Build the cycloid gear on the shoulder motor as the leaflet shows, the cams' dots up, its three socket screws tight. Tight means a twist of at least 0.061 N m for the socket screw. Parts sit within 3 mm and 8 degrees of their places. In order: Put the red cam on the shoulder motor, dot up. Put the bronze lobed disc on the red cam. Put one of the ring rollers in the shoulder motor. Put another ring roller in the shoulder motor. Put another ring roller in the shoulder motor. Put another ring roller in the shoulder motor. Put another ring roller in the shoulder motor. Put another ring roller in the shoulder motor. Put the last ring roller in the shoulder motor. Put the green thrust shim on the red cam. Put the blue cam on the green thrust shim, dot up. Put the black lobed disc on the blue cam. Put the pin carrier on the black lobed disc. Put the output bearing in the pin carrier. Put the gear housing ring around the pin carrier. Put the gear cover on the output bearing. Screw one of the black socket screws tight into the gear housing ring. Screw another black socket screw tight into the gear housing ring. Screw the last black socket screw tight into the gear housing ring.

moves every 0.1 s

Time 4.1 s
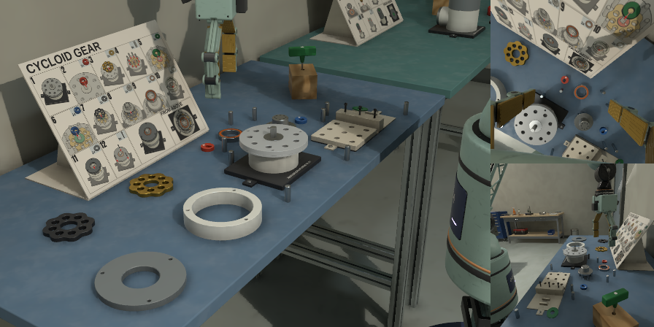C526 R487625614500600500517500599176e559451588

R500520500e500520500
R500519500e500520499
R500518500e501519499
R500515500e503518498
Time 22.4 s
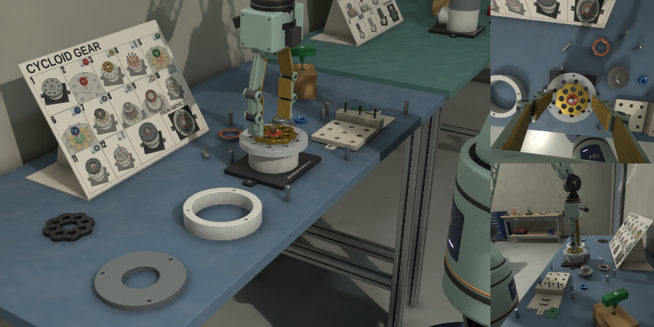C526 R513631583498600504559498581098e581450568

R479492505511511505460
R479497506511511506460
R478503505511510506460
R479503505511510507469
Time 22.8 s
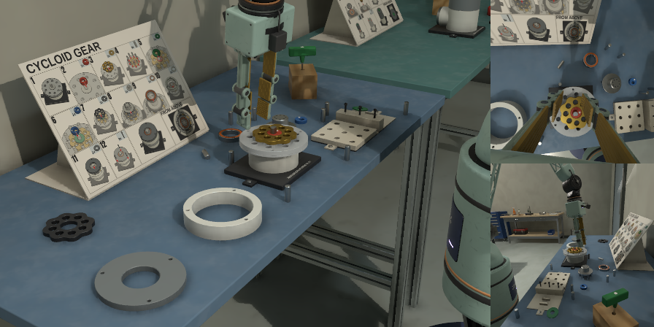C526 R504629586493598520572491569042e578451563

R479502505511510507500
R479503505511509508500
R479503505511509509500
R479504505511509509500
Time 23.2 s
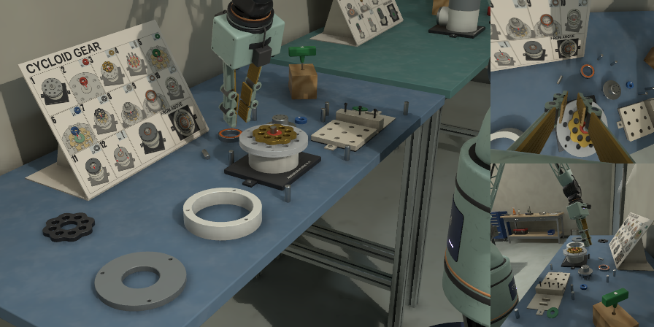C526 R495631588487593536582490556026e571454558

R479504505511509509500
R480505504511509510500
R482508504511509511500
R483511504511509512500
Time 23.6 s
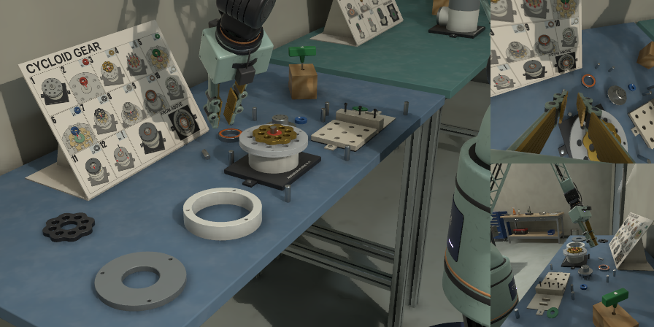C526 R486633590482584551591494542026e561460552

R484514504510508511500
R485523503507505507500
R486531502
R492527502
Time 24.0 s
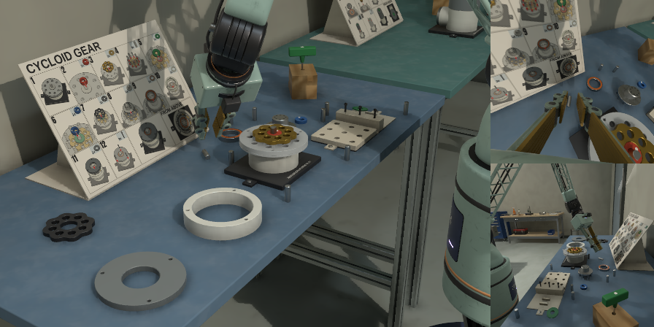C526 R480643592479577560594500534026e545470546

R498518501
R500508500
R500503500
hold
